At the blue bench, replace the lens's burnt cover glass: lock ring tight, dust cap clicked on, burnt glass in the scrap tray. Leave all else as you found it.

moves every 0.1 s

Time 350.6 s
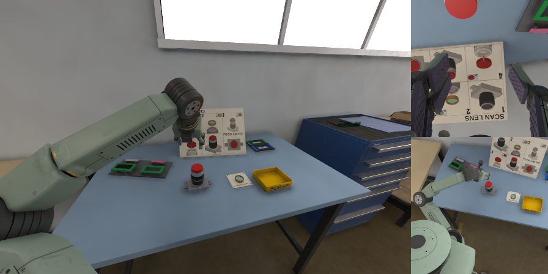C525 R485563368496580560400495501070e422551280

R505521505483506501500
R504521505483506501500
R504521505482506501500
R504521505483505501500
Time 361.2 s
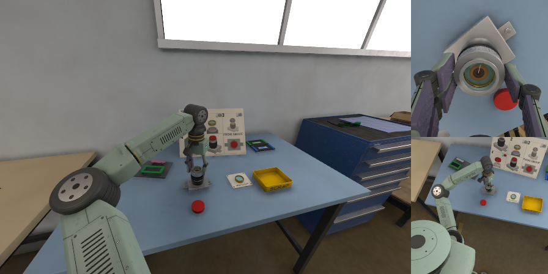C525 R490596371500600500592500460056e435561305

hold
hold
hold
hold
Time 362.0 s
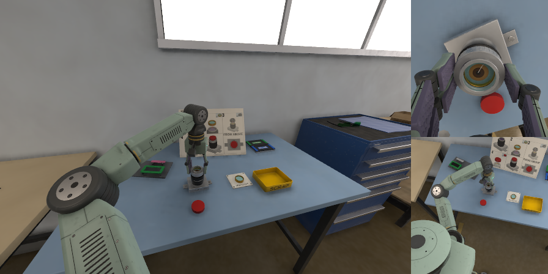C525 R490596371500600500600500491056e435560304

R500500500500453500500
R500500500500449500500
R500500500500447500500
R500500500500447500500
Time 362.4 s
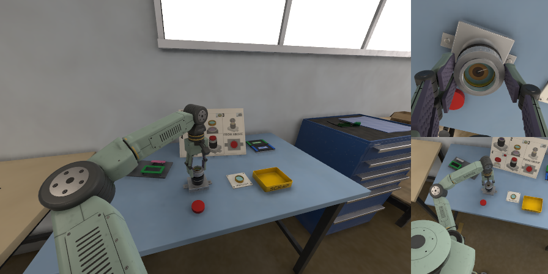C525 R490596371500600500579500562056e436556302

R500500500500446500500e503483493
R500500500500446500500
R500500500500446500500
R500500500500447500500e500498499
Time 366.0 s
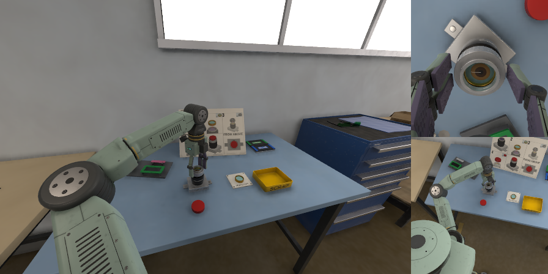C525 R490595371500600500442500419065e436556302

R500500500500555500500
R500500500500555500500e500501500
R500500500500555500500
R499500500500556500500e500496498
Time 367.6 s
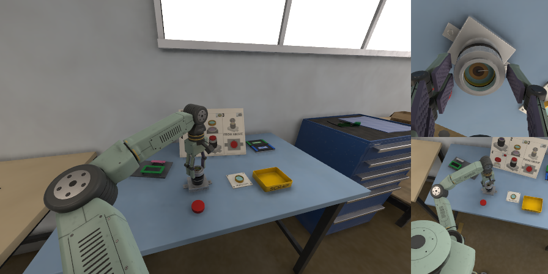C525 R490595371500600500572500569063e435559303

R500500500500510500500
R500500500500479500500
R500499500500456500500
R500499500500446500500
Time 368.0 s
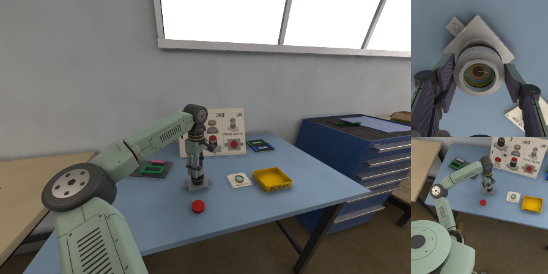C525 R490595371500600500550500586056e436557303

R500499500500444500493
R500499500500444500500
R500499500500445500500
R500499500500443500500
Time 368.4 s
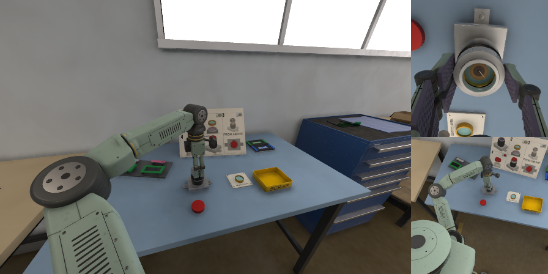C525 R490595371500600500470500595056e436551300

R501499500500444500500e501494497
R501499500500444500500
R501499500500445500500e500500500
R500499500500444500500e499503501
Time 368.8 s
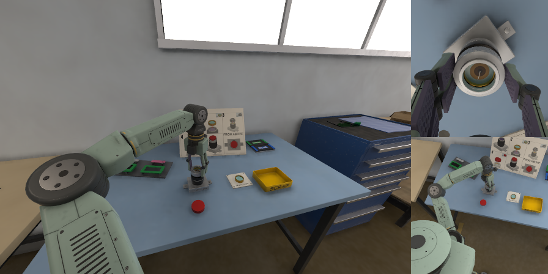C525 R490595371500600500405500532056e437549299

R500499501500444500500e500499499
R500499501500444500500e500500500
R500498501500444500500
R500498501501445500500e500500500
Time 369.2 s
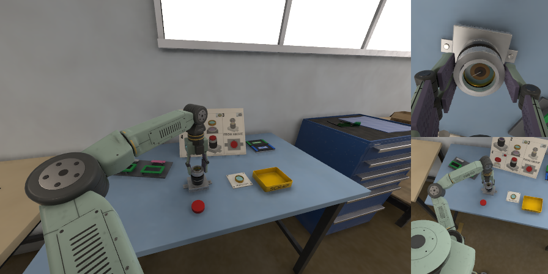C525 R490595371500600500412500452056e437548299

R500498501501444500500e500501500
R500498501500443500500e500504502
R500498501500444500500e501499501
R500498501500445500500e500500501
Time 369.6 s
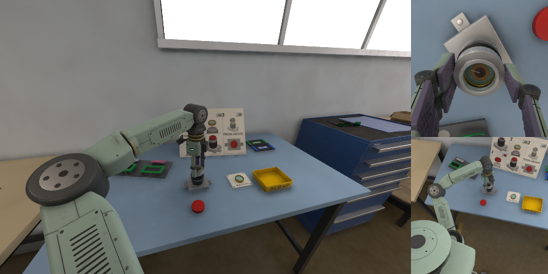C525 R490595371500600500468500405056e437549299

R500498501500445500500e501500501
R500498501500444500500
R500498501500448500500
R500498501500468500500
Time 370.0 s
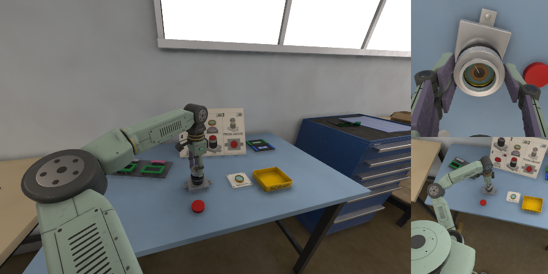C525 R490595371500600500546500411056e438546298

hold
R500498500500498500500
hold
hold
R500499500500500500510
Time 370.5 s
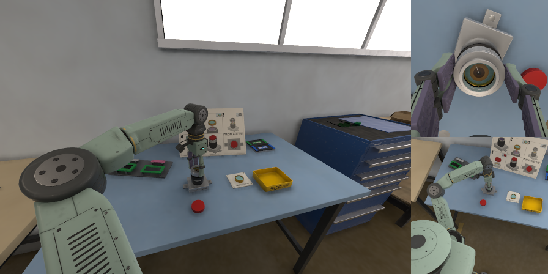C525 R490595371500600500555500417056e438545298

R500500500500503500509
R500500500500522500500
R499501500500544500500e496516507
R499500500500555500500
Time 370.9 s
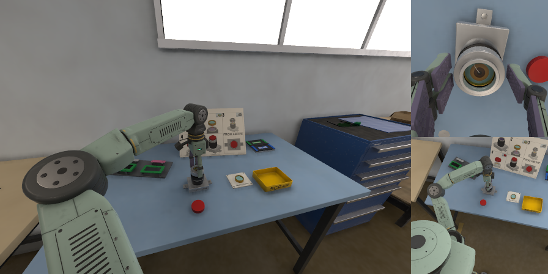C525 R490595371500600500536500407065e437548299

R500500500500555501500
R501500500500556501500
R501501500500556500500
R500501501500556500500
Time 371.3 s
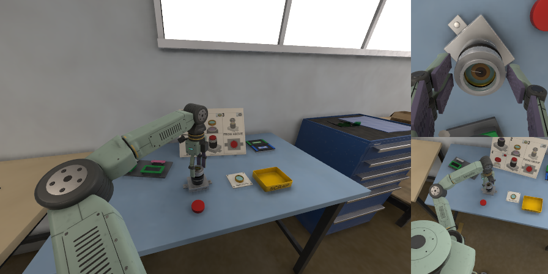C525 R490595371500600500447500415065e436554302

R500500500500557500500
R500500500500557500500e499507503
R500500500500555500500e499501500
R500500500500556500500
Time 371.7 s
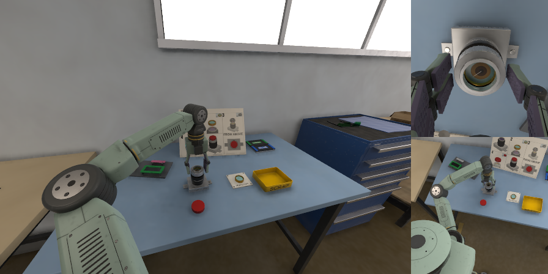C525 R490595371500600500401500483065e435558303

R500500500500556500500e500498499
R500500500500556500500
R499499500501555500500
R500500500501555500500e500497498
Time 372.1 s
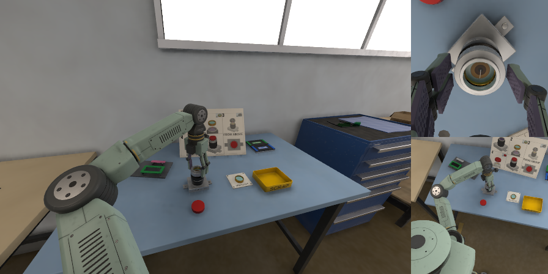C525 R490595371501600500421500562065e435560304

R500501500500555500500
R500499499500556501500e501499501
R500500500500557500500e501495499
R500501500500555500500
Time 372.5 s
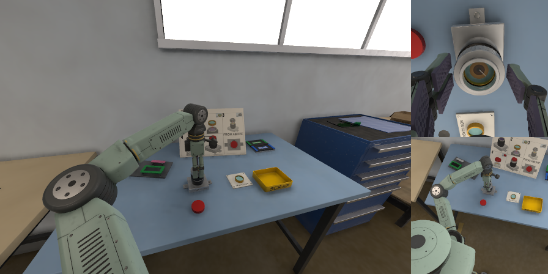C525 R490595371500600500493500600065e435558303

R500500500500554500500e500504502
R500500501500555500500e501498500
R500500500500551500485
R500500500500534500500
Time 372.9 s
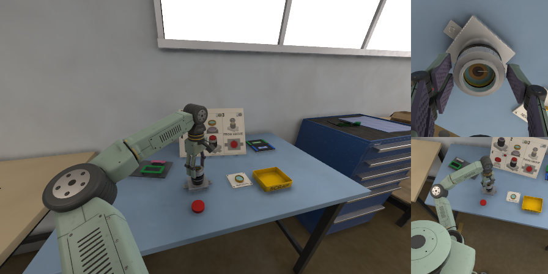C525 R490595371500600500560500580065e436558303

R500500500500509500500
R500500500500479500500
R500500500500456500500
R500499500500446500500
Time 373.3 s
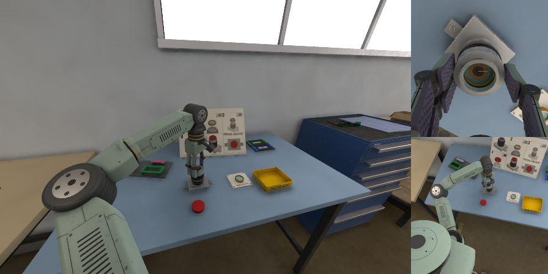C525 R490595371500600500549500587056e436557303

R500499500500444500493
R500499500500444500500
R500499500500444500500
R501499500500445500500
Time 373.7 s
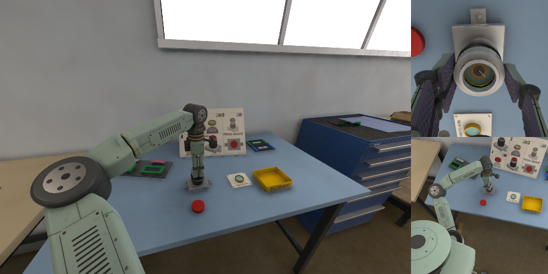C525 R490595371500600500469500595056e436551300

R501499500500443500500e502493498
R501499500500443500500e500499500
R500499500500443500500e499503501
R500499500500445500500
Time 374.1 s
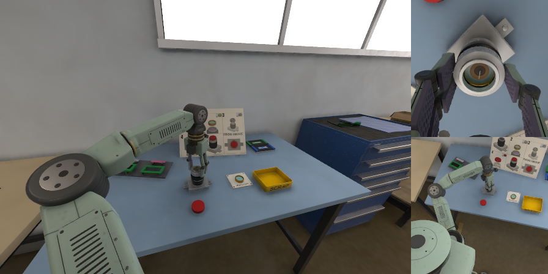C525 R490595371500600500413500550056e437549299

R500499501500444500500e500501501
R501499501500444500500e500501501
R500499501500444500500e500501500
R500498501501445500500e500500500
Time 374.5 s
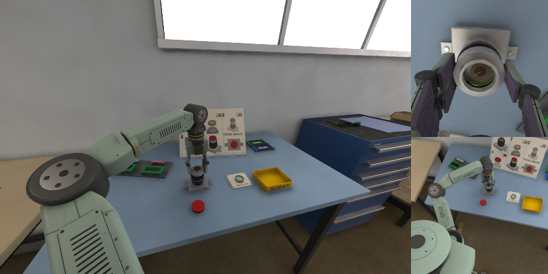C525 R490595371500600500408500460056e437549299

R500498501501443500500e501497499
R500498501500443500500e500500500
R500498501500444500500
R500498501500444500500e500500500
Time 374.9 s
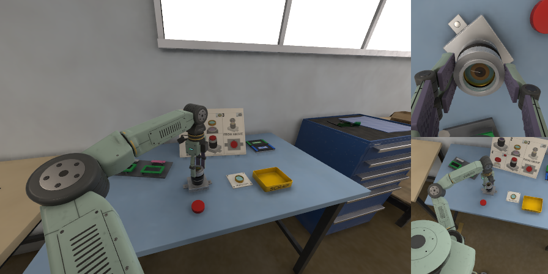C525 R490595371500600500468500405056e437548299

R500498501500444501500e501500501
R500498501500443501500
R500498501500447500500
R500498500500468500500
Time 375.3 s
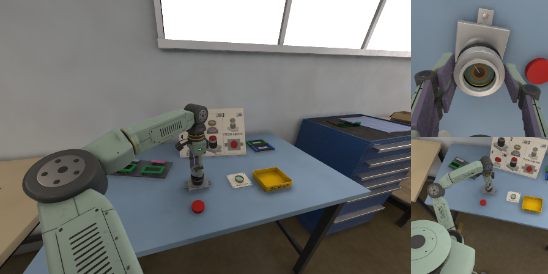C525 R490595371500600500547500412056e438546298

R500498500500488500500
hold
hold
R500499500500500500510
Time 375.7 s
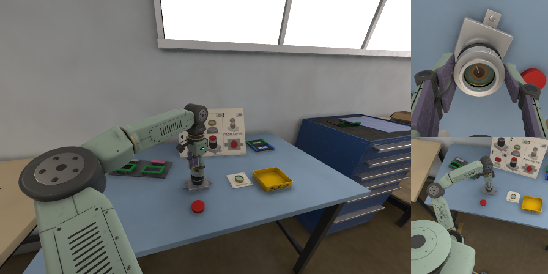C525 R490595371500600500556500417056e438544298

R500500500500503500509
R500500500500523500500
R500501500500544500500
R499501500500553500500
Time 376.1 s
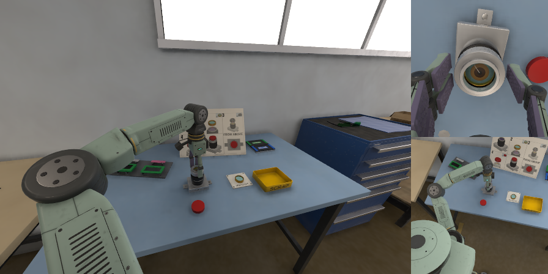C525 R490595371500600500527500404065e437547299

R500500500500556500500e496519508
R500500500500556501500
R500501500500555501500
R500500500500555500500
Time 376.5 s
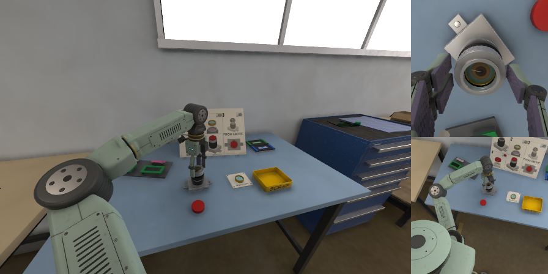C525 R490595371500600500447500415065e436554301

R500500500500557500500
R500500500500557500500
R500501500500556500500e500503501
R500500500500556500500
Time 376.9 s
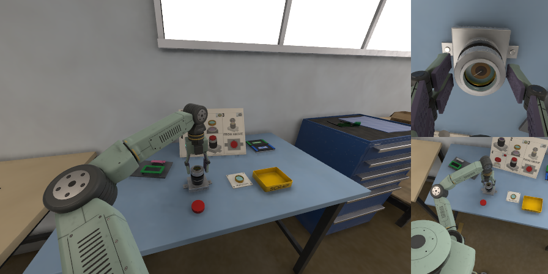C525 R490595371500600500404500472065e435558303

R500500500500556500500e500501501
R500500500500556500500e500496499
R500500500500556500500
R500500500500557500500e500503501
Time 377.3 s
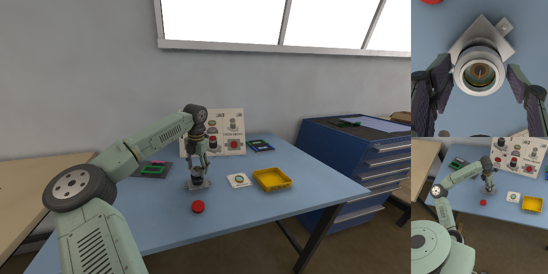C525 R490595371500600500421500561065e435559303

R500500500500555500500e500497498
R500500500500555500500
R500499500500556500500e500499499
R500500500500556500500e500497498
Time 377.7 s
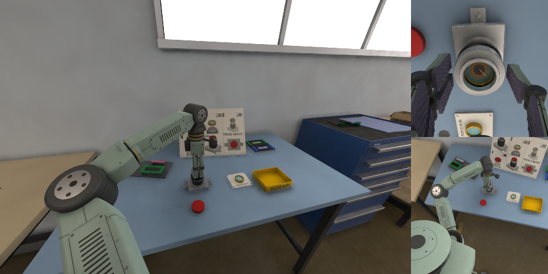C525 R490595371500600500481500598065e436558303

R500500500500556500500
R500500500500556500500e500500500
R500500500500552500485e500496498
R500500500500533500500
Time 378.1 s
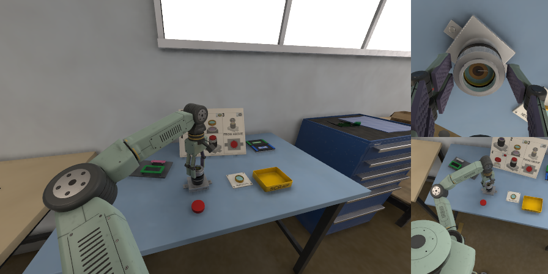C525 R490595371500600500560500580065e436557303

R500500500500508500500
R500500500500479500500
R500500500500456500500
R500500500500445500500
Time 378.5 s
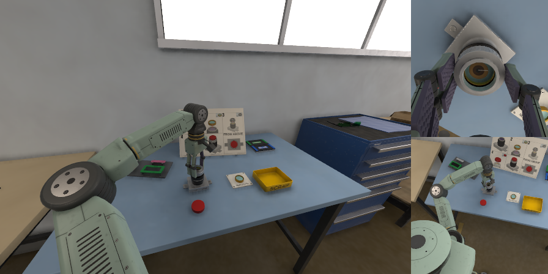C525 R490595371500600499550500587056e436555302

R500500500500443500492
R500500500500444500500
R500500500500444500500
R500500500500444500500e501493497
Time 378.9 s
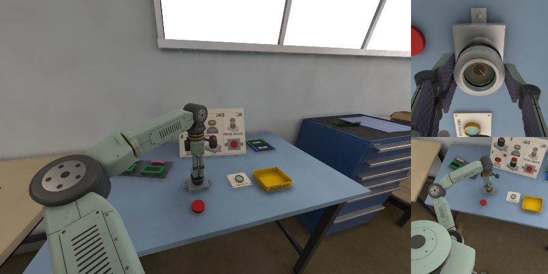C525 R490595371500600500469500595056e437549300

R500499500500444500500e500496498
R500499500500443500500e500499500
R500499500500444500500e500500500
R500499500500444500500e500502501
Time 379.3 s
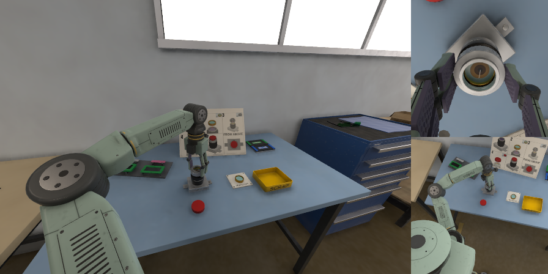C525 R490595371500600500413500550056e437549299

R500499500500444500500e500501501
R500499500500444500500e501498500
R500499500500443500500e500500500
R500499500500445500504
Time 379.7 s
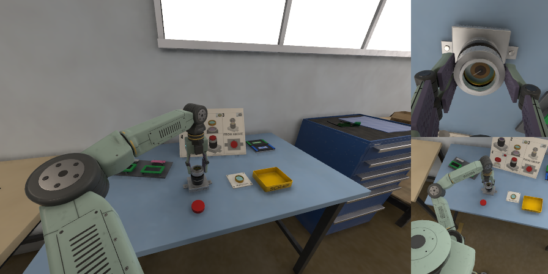C525 R490595371500600500409500459056e437549299

R500499500500444500500e501500501
R500499500500444500500e501500501
R500499500500445500500e500501501
R500498500500444500500e501500501
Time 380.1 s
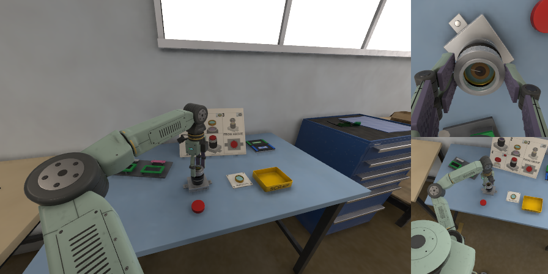C525 R490595371500600500468500405056e437549299

R500498500500444500500
R500498500500443500500
R500498500500448500500e502496500
R500500500500467500500
